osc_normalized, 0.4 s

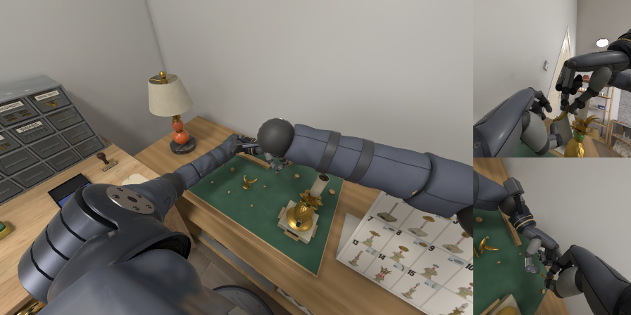R 492 157 235, 24 -29 -93, 88 46 9, 0, tips 15 37 124, 16 53 126, 6 44 71, -10 40 64, -22 39 58. L 517 150 198, -35 -91 -25, -68 42 -60, 12, tips 18 -27 106, 18 -66 108, 7 -43 72, -10 -41 63, -22 -39 57. Base. Camera 113 51 612, 55 44 -71, 63 -78 0

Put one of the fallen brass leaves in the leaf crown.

[-0.005, -0.012, 0.009, 0.000, 0.000, -0.007, 1.00, 0.000, 0.000, 0.000, 0.000, 0.000, 0.000, 0.000, 0.000, 0.000, 0.000, 0.000, 0.000, 0.000, 0.000, 0.000, 0.000, 0.000, 0.000, 0.000, 0.000, 0.000, 0.74, 0.000, 0.000, 0.000, 0.000, 0.000, 0.000, 0.000, 0.001, 0.007, -0.004, 0.007, 0.017, 0.001, 0.000, 0.009, 0.000, 0.000, 0.000]
